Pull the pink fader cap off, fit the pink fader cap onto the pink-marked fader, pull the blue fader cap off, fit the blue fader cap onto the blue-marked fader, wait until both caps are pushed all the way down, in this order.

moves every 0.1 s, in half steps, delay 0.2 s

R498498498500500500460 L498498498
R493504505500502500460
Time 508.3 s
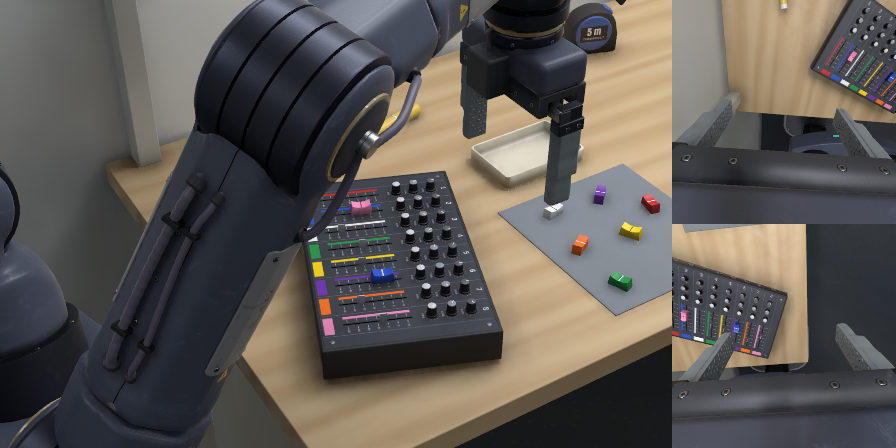C537 R535641454500600500550500413110e492582388 L473630529500600500550500413110e402578497

R484510518500506500460
R469522537500510500460
R457532555500512500460
R450540566500514500460
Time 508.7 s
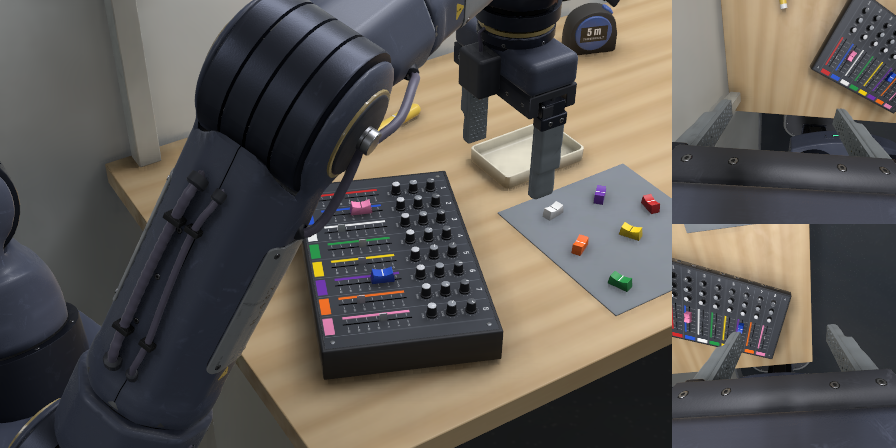C537 R533643456500600499547500412083e492582389 L473630529500600500550500413110e402578497

R442546576502514500460
R440546577502516500473
R438546579500516500500
R440548581500516500500
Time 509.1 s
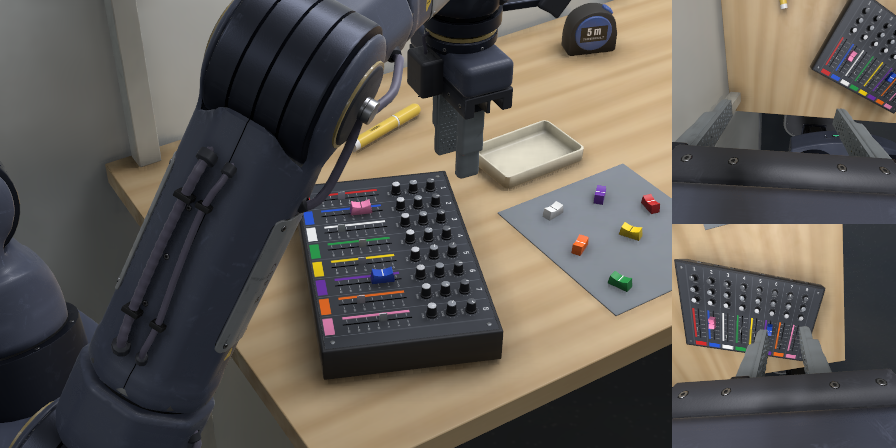C537 R524651469500600499539499408033e492583398 L473630529500600500550500413110e402578497

R442552580502516500500
R443558574502516500500
R447562568502516500500
R455566559502514500500
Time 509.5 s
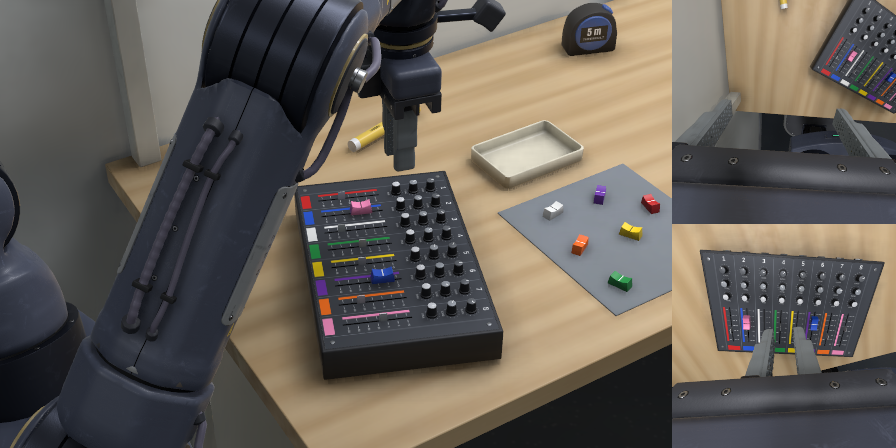C537 R510663488500600499526499404020e490588412 L473630530500600500550500413110e402578497

R464570546502512500500
R479560528502510498500
R488544513500508498500
R496524502
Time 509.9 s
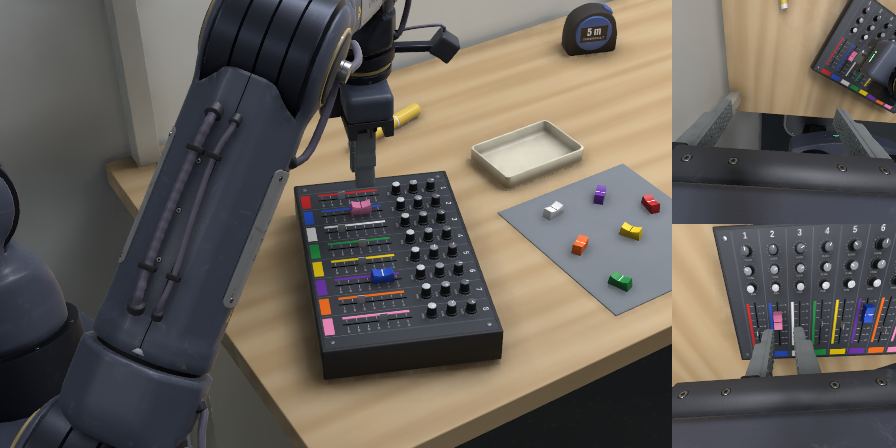C537 R501677500500600500517500401020e487594425 L473630530500600500550500413110e402578497

R500508498
hold
hold
hold
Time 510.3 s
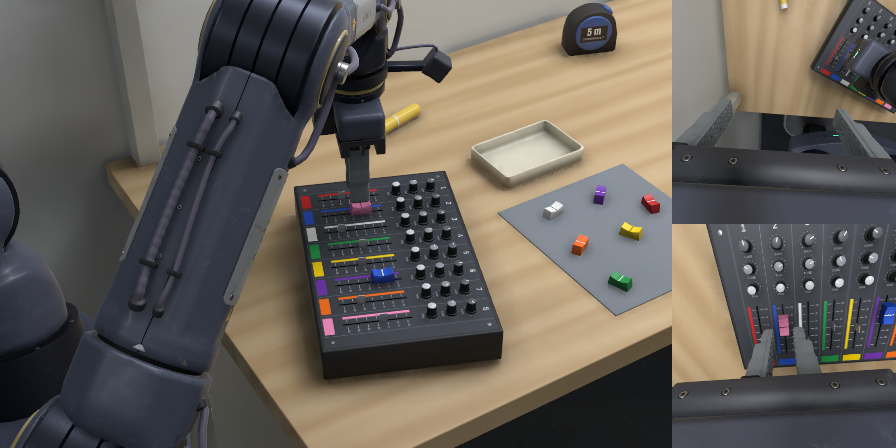C537 R500682501501600500514499401020e486596428 L473630530500600500550500413110e402578497

hold
hold
R498498496
hold
R498498496
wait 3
R502508498
R506516501502500502500
R504522498
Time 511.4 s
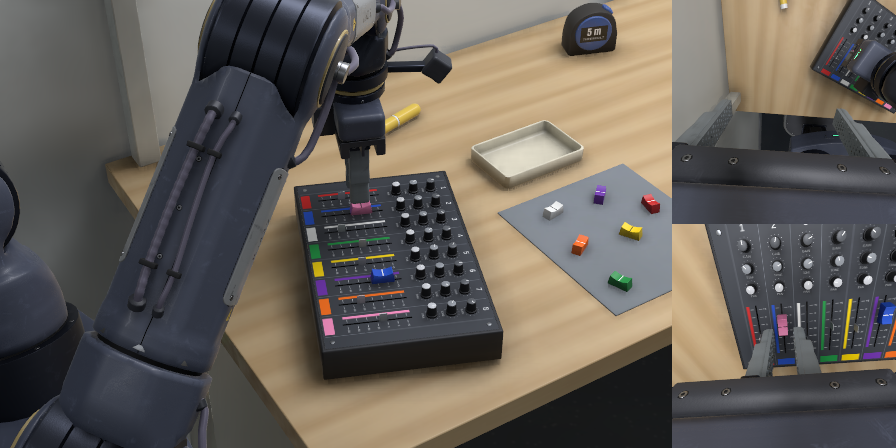C537 R500682500501600500514500401020e486596428 L473630530500600500550500413110e402578497

R502522498
R498518498
R500512500
hold
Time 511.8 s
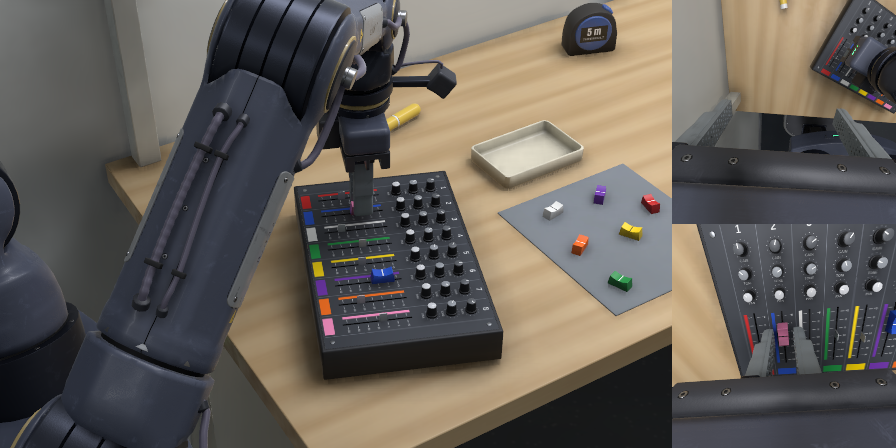C537 R501686501499600500514500401020e488598429 L473630530500600500550500413110e402578497

R500500498
R498498496500502500480
hold
hold
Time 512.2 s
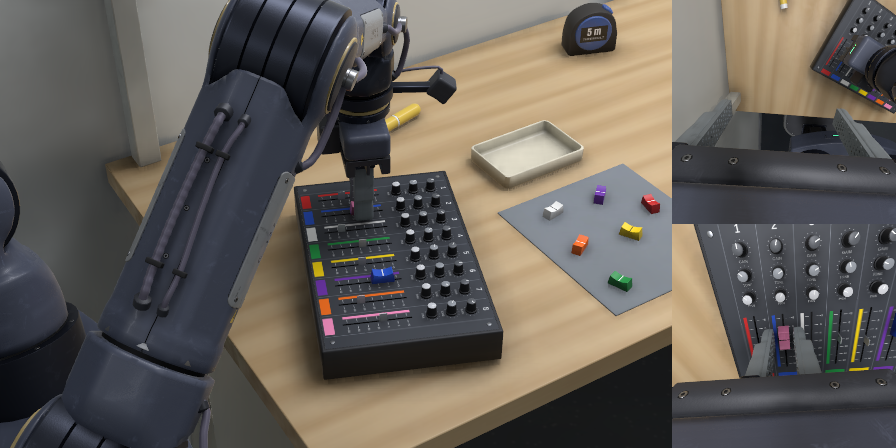C537 R501688501500600500514500401020e488598430 L473630530500600500550500413110e402578497

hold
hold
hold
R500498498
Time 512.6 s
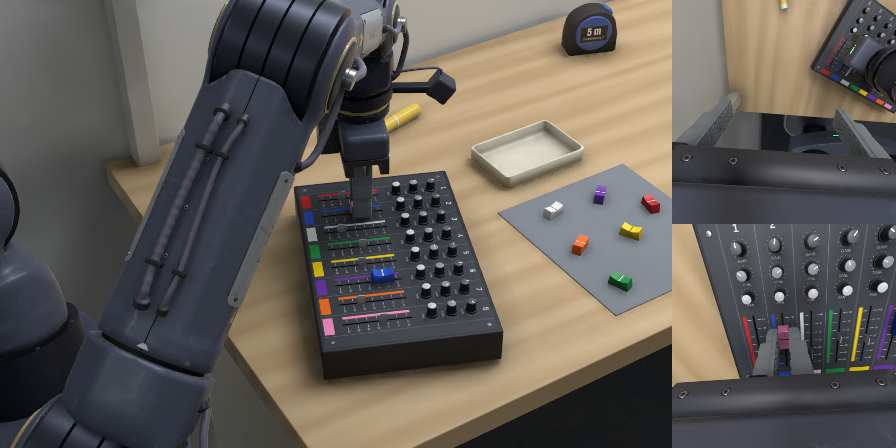C537 R501688501499600500513500401010e488598429 L473630530500600500550500413110e402578497

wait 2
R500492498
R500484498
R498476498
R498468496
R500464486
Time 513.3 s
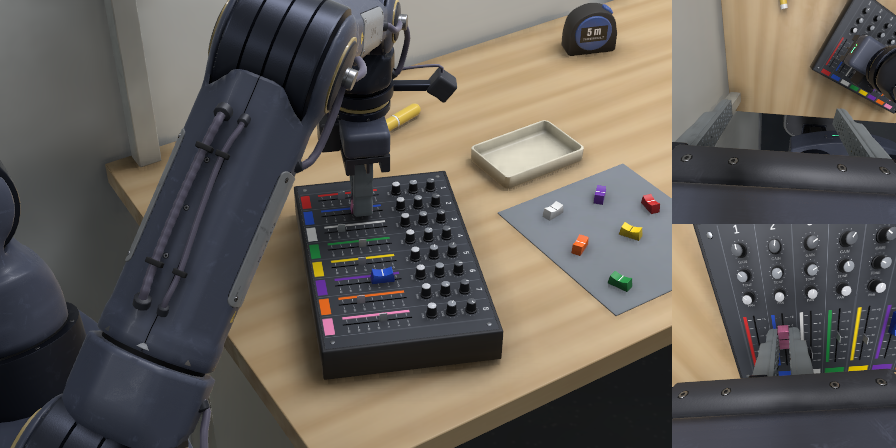C537 R501687501499600500513500401010e488598429 L473630530500600500550500413110e402578497

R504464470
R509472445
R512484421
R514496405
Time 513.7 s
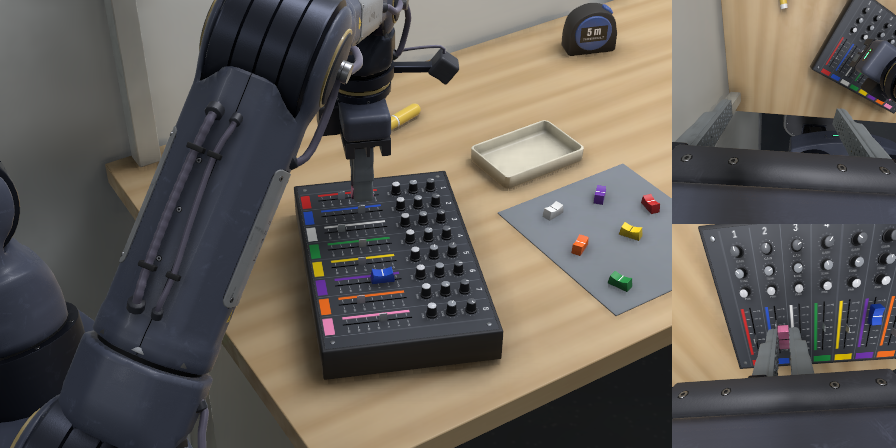C537 R502680497500600500513500401011e487595426 L473630530500600500550500413110e402578497

R515500397500500500500e512464421
R513502397
R513502395
R514500405
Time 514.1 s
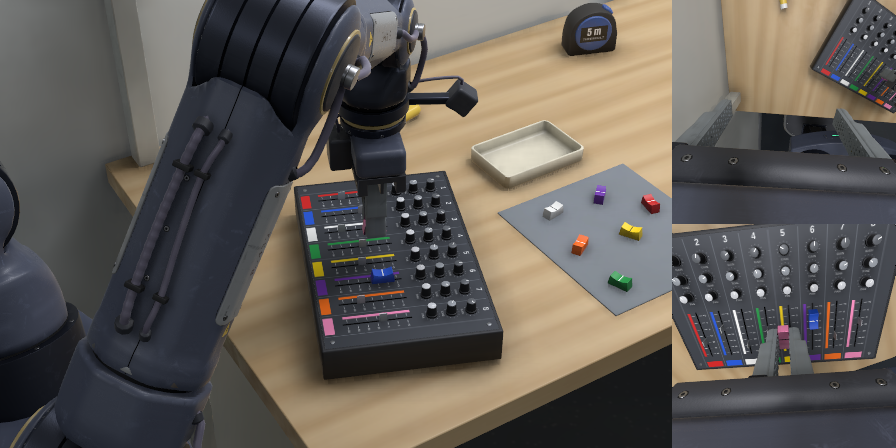C537 R505679478500600501513501401010e488586411 L473630530500600500550500413110e402578497

R512500421
R507500442
R503500462
R500500480
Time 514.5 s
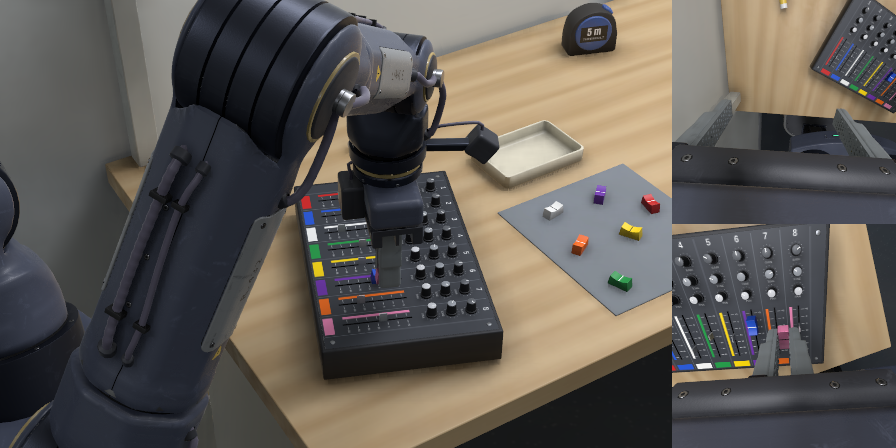C537 R508680460500600501513501401010e488581395 L473630529500600500550500413110e402577497

hold
hold
R500498500
hold
hold
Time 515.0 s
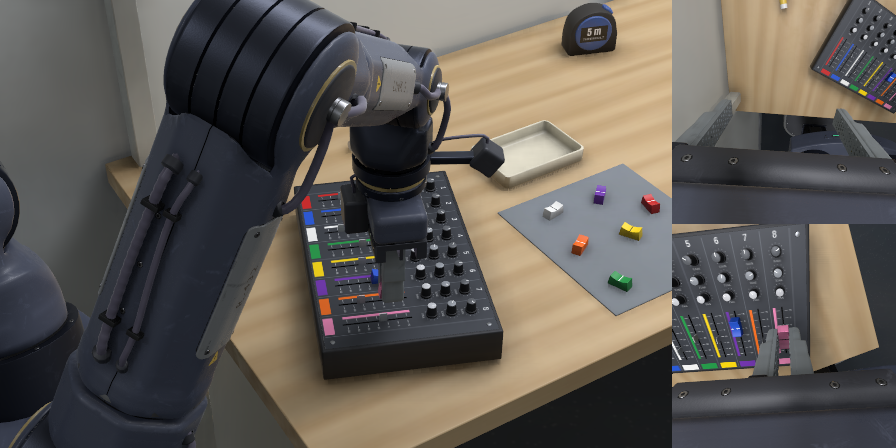C537 R508680456499600500513500401010e488580392 L473630529500600500550500413110e402577497

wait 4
R498500500
hold
hold
hold
R498500498
R496504498
R492508497
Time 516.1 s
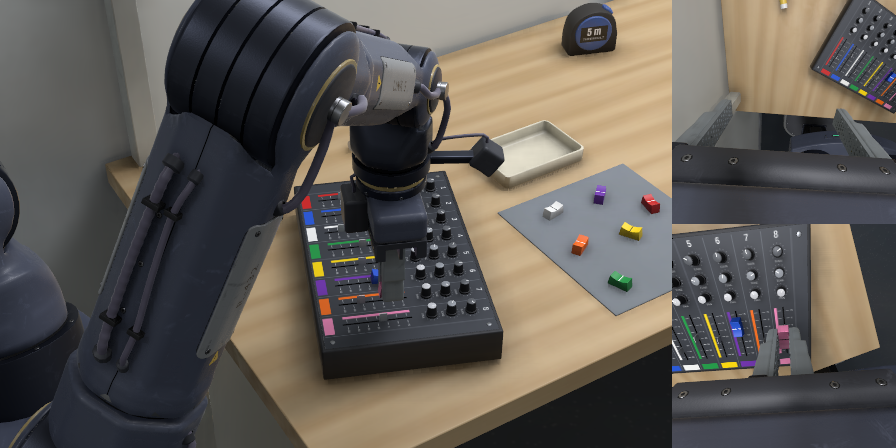C537 R508680456499600500513500401010e488580392 L473630529500600500550500413110e402577497

R492508497
R492508497
R494510497
R494510497
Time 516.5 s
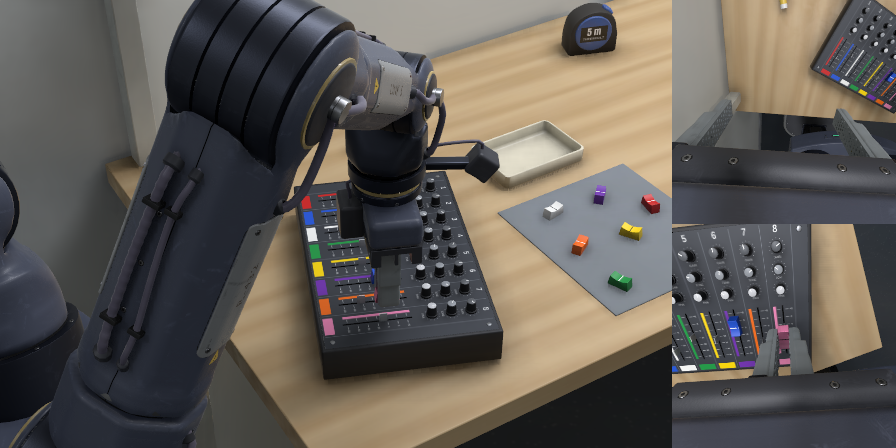C537 R507681456499600500513500401010e488580393 L473630529500600500550500413110e402577497

R496510498
R498510498
R500510498
R500510500
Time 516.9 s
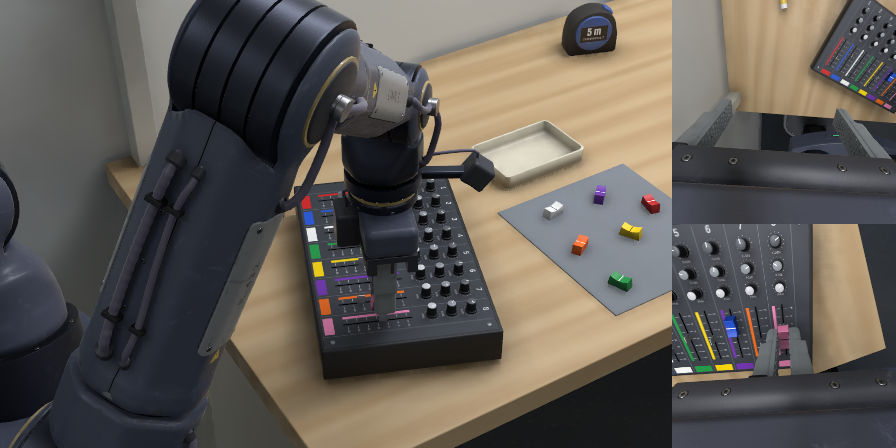C537 R506684456499600500514500401010e488581393 L473630529500600500550500413110e402577497

R498512500
R498512498
R498510498
R498512498
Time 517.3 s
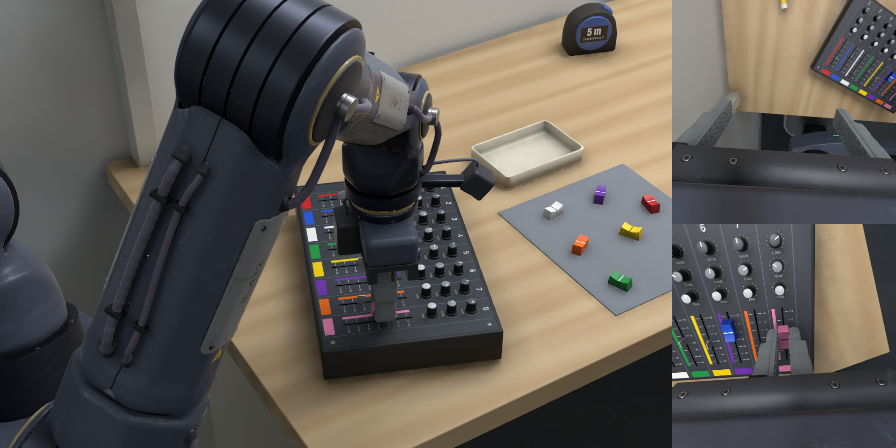C537 R506686456499600500514500401010e489581395 L473630529500600500550500413110e402577497

R498514498
R498516498
R498514498
hold
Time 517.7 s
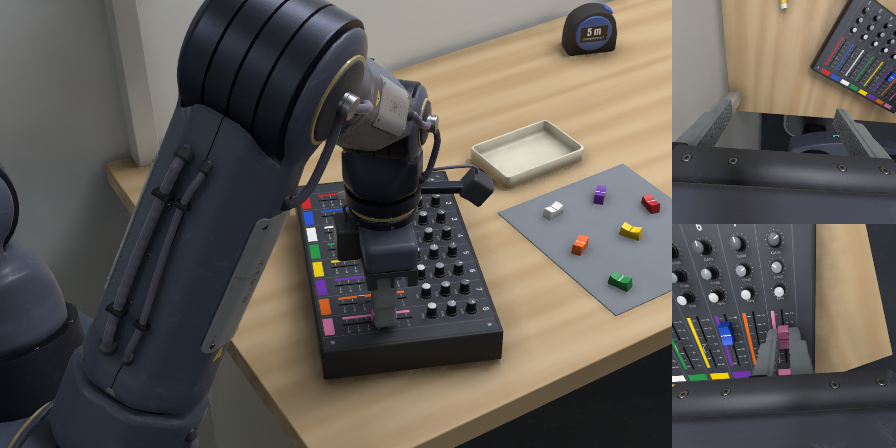C537 R506688456500600500514500401010e489581396 L473630529500600500550500413110e402577497

hold
R498506498
R498500498500500500514
R498500498500500500510
hold
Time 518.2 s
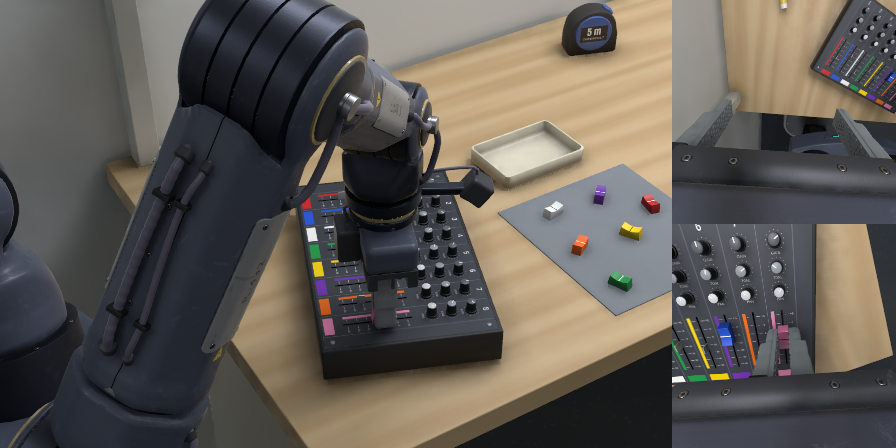C537 R506688456500600500514500401010e489582396 L473630529500600500550500413110e402577497

L498498498
hold
hold
hold
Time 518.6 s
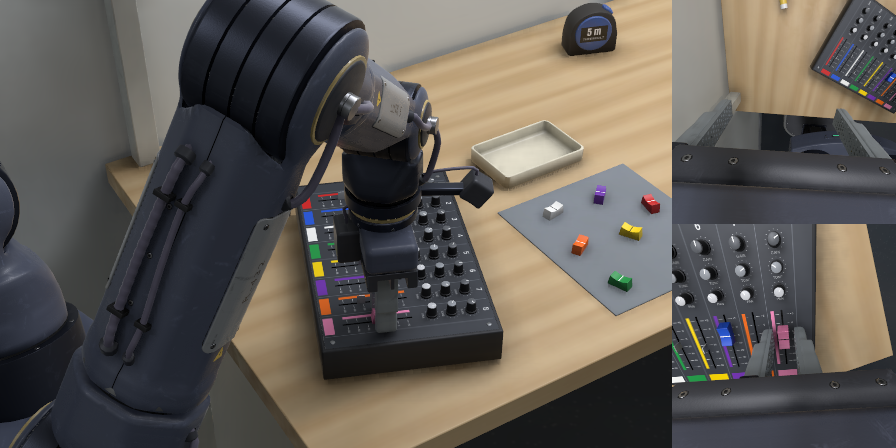C537 R506688456500600500514500401020e489582396 L473630529500600500550500413110e402578497

hold
R500484498
R500470502
R499464512
R497468526
R496482550
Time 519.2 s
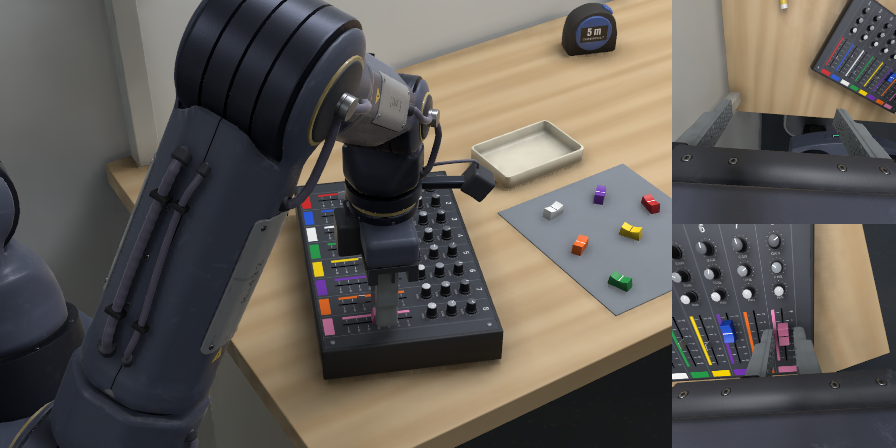C537 R506685456500600500513500401020e488581394 L473630529500600500550500413110e402577497

R494496564
R495504556
R495504540
R498502518
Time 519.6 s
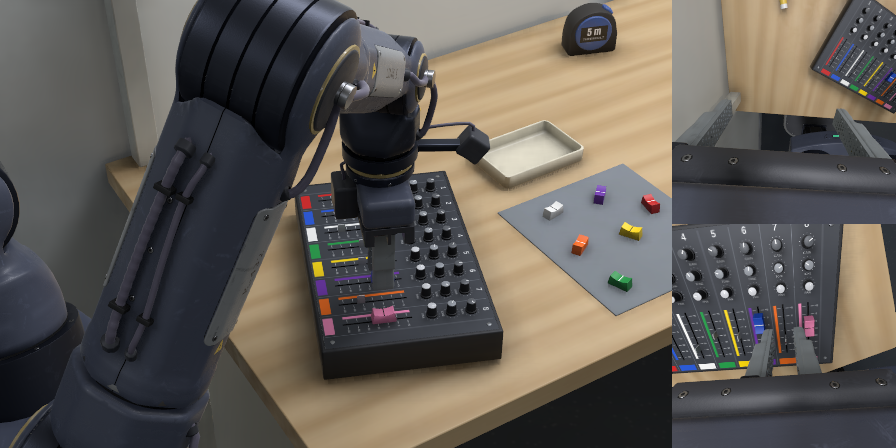C537 R506681466499600500513500401020e488582400 L473630530500600500550500413110e402577497

hold
hold
hold
hold
R504508498
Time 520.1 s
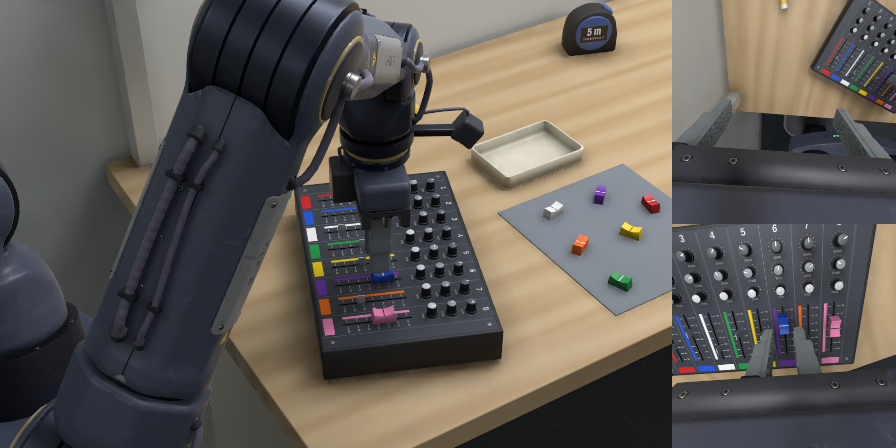C537 R505682471500600500513500401020e489584405 L473630530500600500550500413110e402577497

R506518499
R506522499
R502520498
R500518498
R500514498
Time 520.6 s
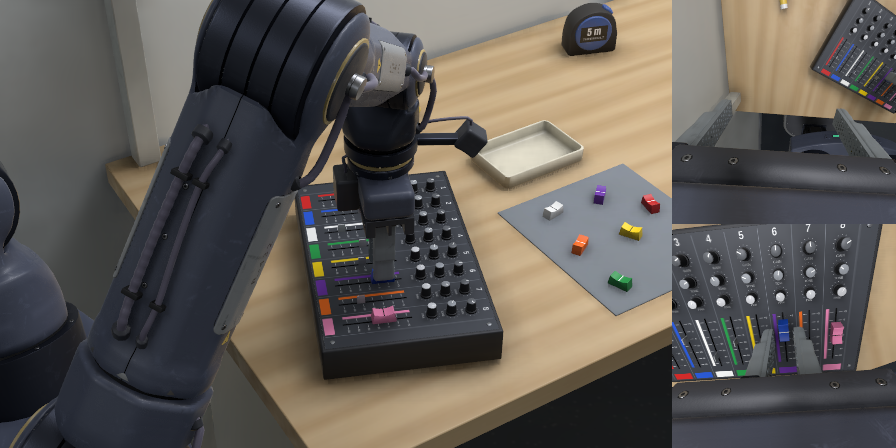C537 R506685471500600500514500401020e490585406 L473630530500600500550500413110e402577497

hold
hold
R498498498500498498480
hold
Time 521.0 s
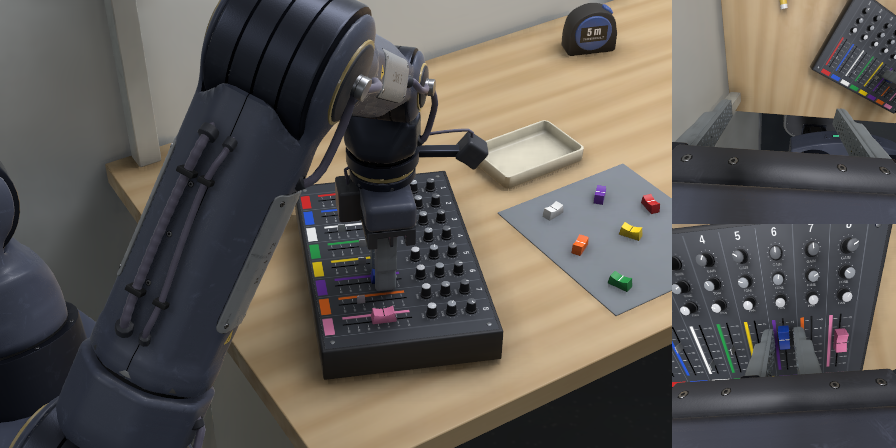C537 R506688471500600500514500401020e491586407 L473630530500600500550500413110e402577497

R498498498500500500500
hold
hold
hold
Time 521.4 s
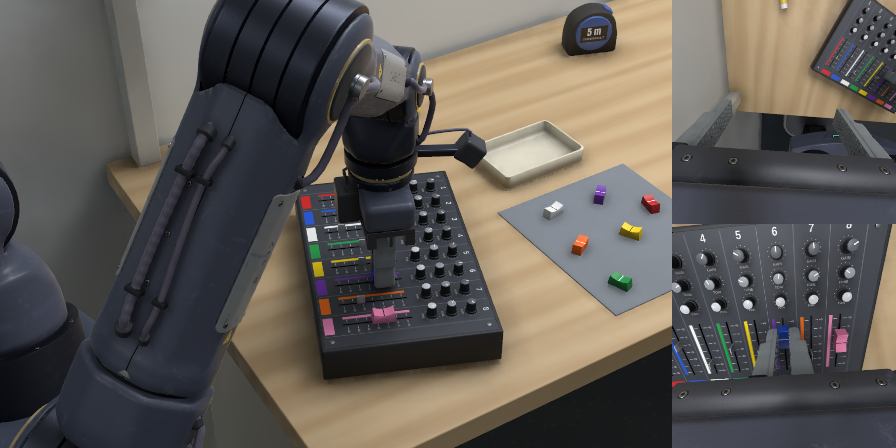C537 R506688471500600500514500401011e490586407 L473630530500600500550500413110e402577497

R500492498
R500484498
R500472500
R498464502
R496462520
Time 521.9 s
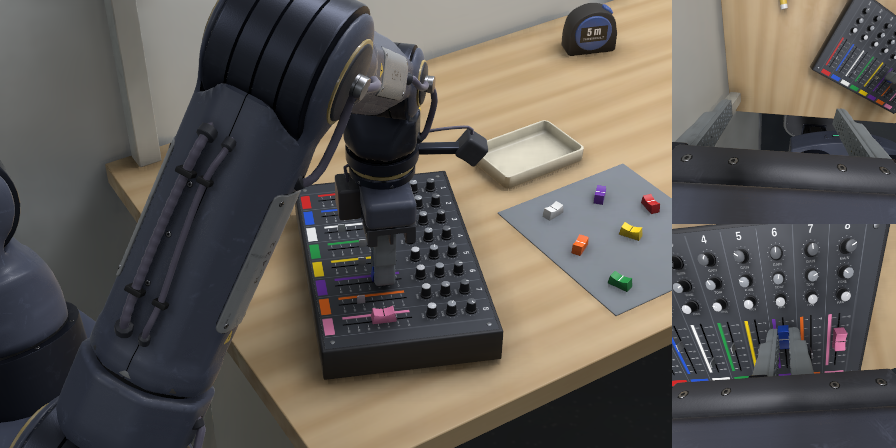C537 R506687471500600500514500401010e490586407 L473630530500600500550500413110e402578497

R493466541
R491478571
R489494591
R486502597
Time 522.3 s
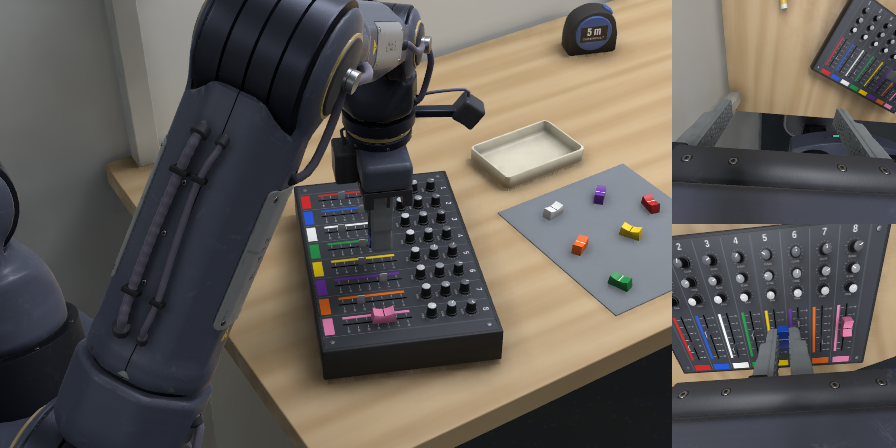C537 R506680476500600500514500401010e489585408 L473630529500600500550500413110e402577497

R487502587
R490500565
R495500544
R498500520
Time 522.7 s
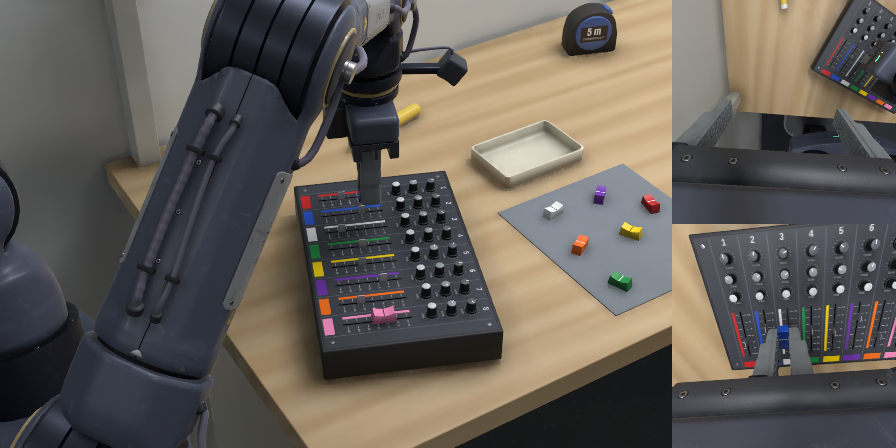C537 R503680497500600500514500401010e488593423 L473630530500600500550500413110e402577497

hold
R500498498
hold
hold
hold
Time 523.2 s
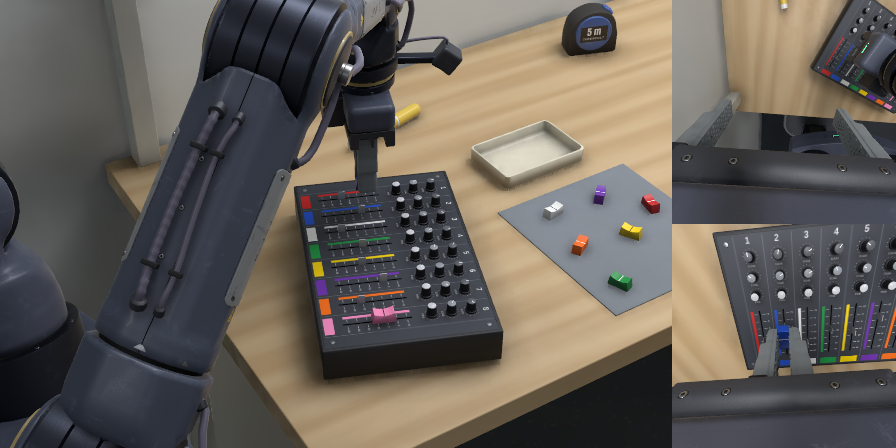C537 R502680501500600500514500401010e487596428 L473630530500600500550500413110e402577497

R498500498
R496504498
R495508495
R493510495
R494510497
R496510498
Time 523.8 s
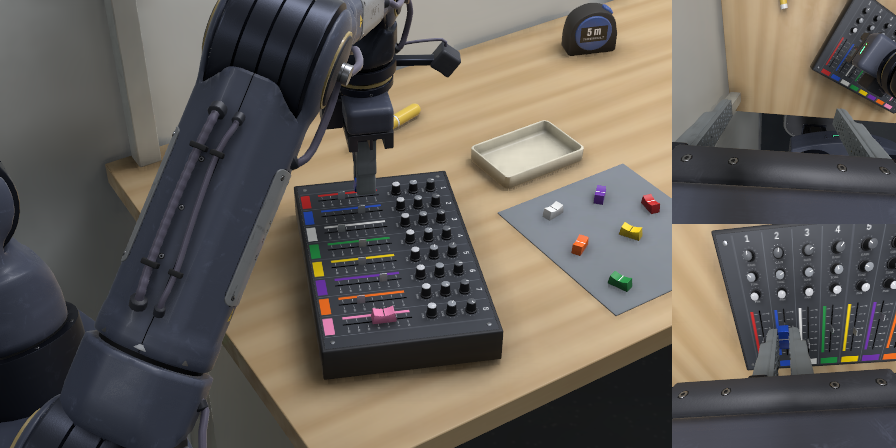C537 R502681501500600500514500401010e487596428 L473630530500600500550500413110e402577497

R496510498
R498510498
R498510498
R500510496
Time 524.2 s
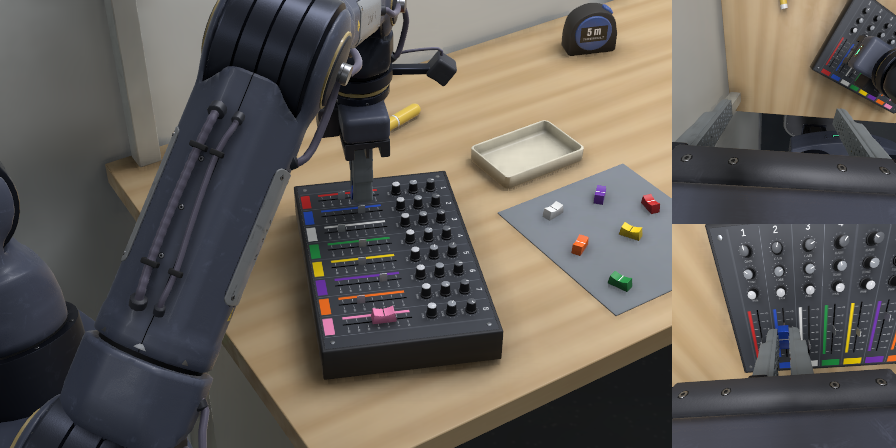C537 R501683501500600500514500401010e487597428 L473630530500600500550500413110e402577497

R498512496
R498512498
R498510498
R500510498
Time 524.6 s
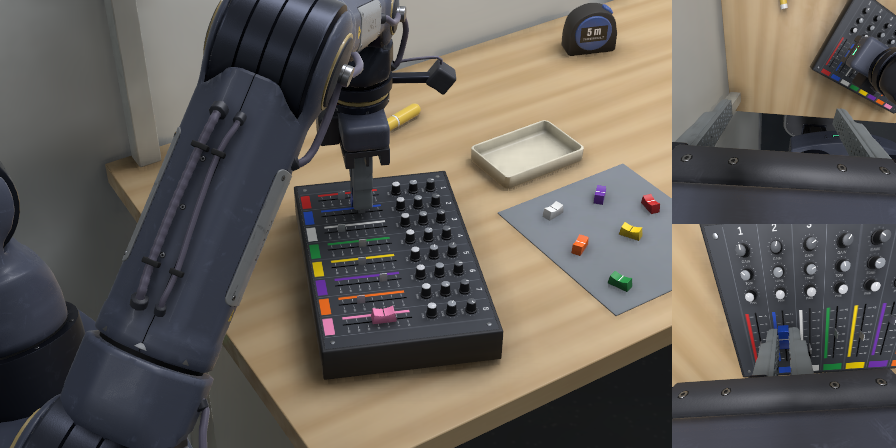C537 R501686501500600500514500401010e487597429 L473630530500600500550500413110e402577497

R500512498
R500516498
R500518498
hold
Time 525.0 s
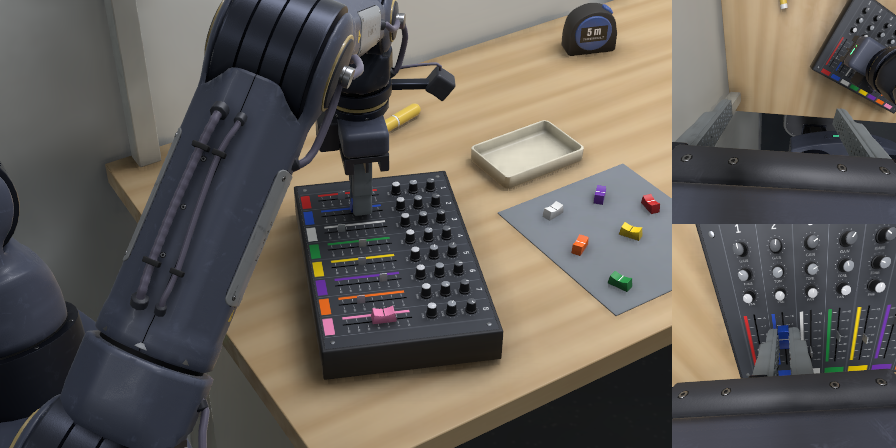C537 R501687501500600500514500401010e487598430 L473630529500600500550500413110e402577497

R498512498
Re508508501
hold
hold
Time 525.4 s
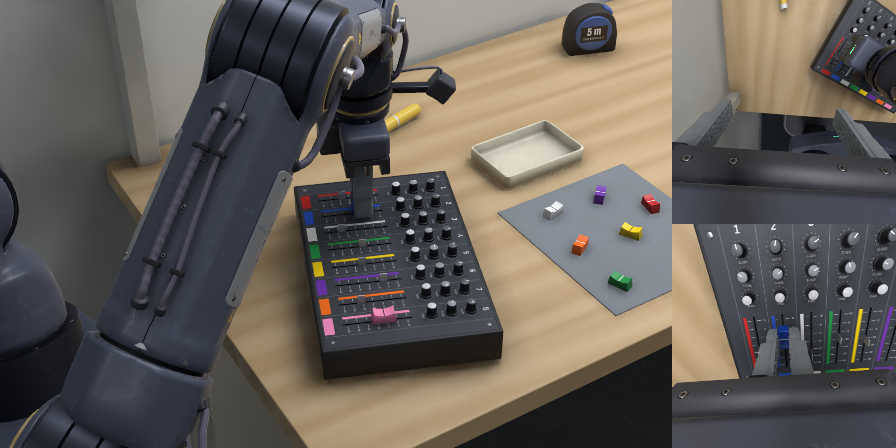C537 R501688501500600500514500401010e487598430 L473630529500600500550500413110e402577497

R498506498
R498502498500500500515
R498500498500500500510
hold
hold
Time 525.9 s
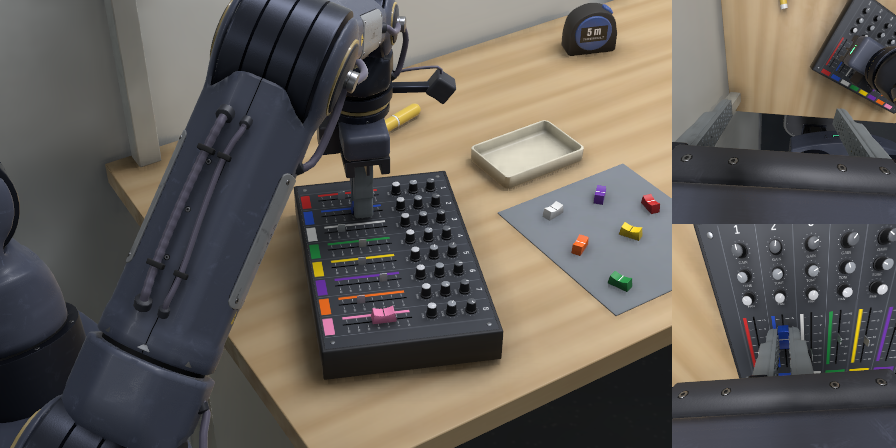C537 R501688501500600500514500401010e488599429 L473630530500600500550500413110e402578497

hold
hold
R498498498
hold
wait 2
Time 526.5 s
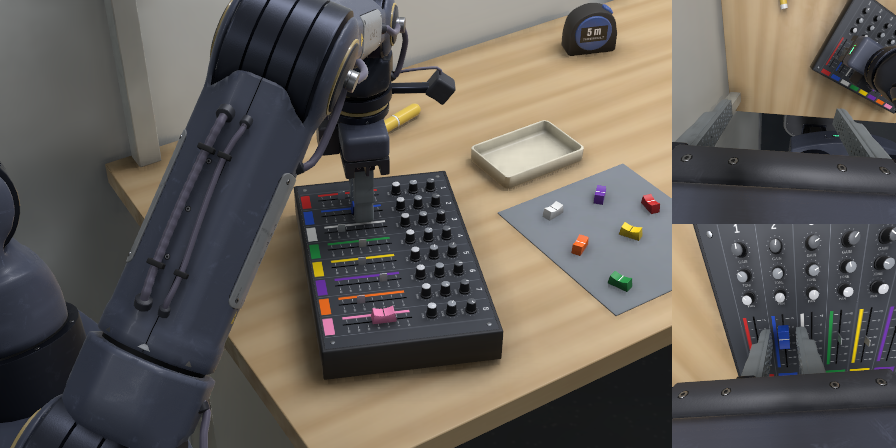C537 R501688501500600500514500401025e488599429 L473630530500600500550500413110e402578497

R500496498
R500486498
R498474498
R498460498
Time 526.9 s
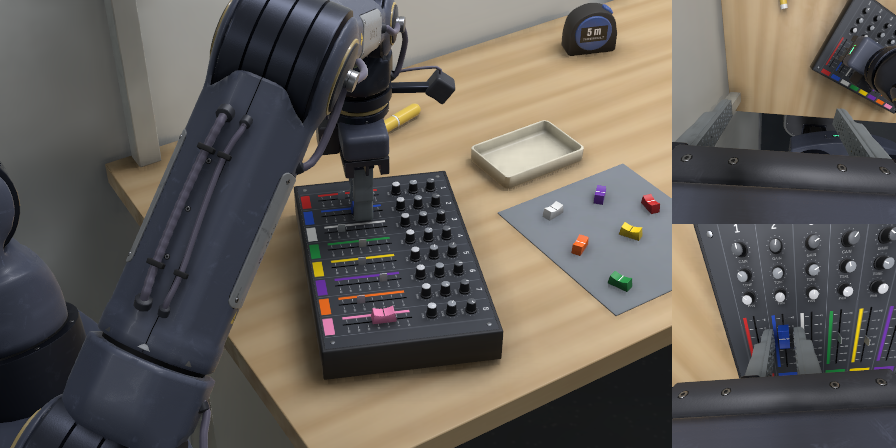C537 R501688501500600500514500401020e488598429 L473630530500600500550500413110e402578497

R497448496500500500540
R491432493500500500540
R485418490500500500540
R481418488500500500540
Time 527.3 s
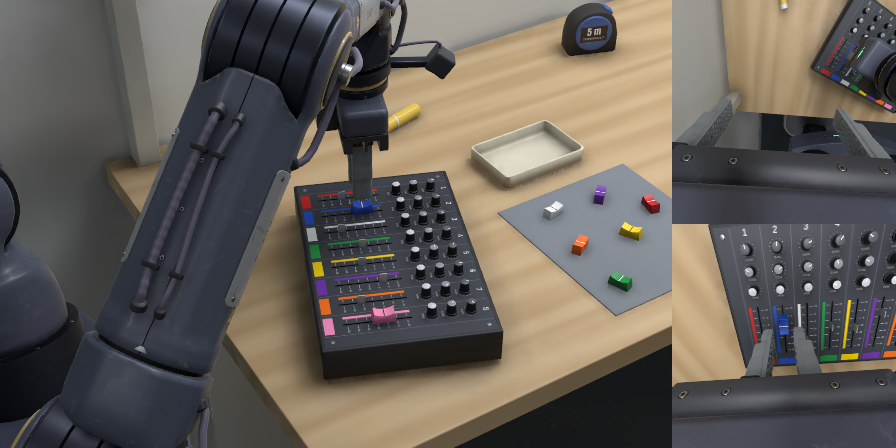C537 R501679500500600500514500401020e487596427 L473630530500600500550500413110e402578497

R478432485500500500540
R481452488500500500534
R487468490
R493484493
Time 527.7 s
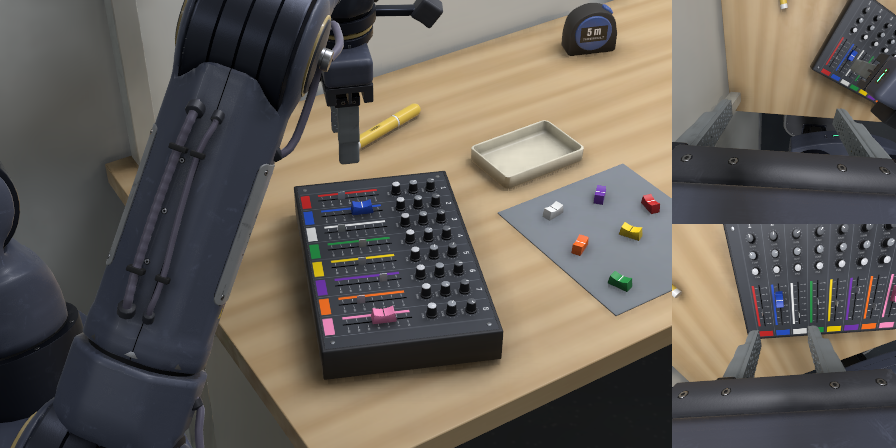C537 R497664498500600500514500401057e483591422 L473630530500600500550500413110e402578497

hold
hold
hold
hold
